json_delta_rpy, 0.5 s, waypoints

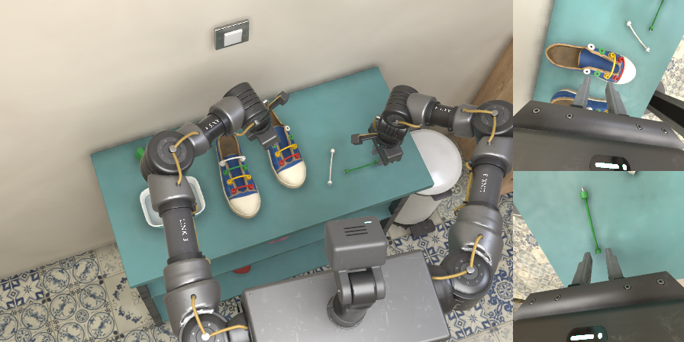R 526 -307 837, 0 0 -100, 99 12 0, 25. L 602 -11 948, 8 -30 -95, -97 -24 -1, 28. Base. Camera -175 261 2674, 37 -11 -92, -23 -97 3

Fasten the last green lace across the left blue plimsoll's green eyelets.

{"right": {"position": {"x": -1.8, "y": -2.5, "z": -23.6}, "rotation": {"roll": 0.1, "pitch": -0.1, "yaw": 0.0}}, "left": {"position": {"x": 0.2, "y": -0.3, "z": -0.1}}}
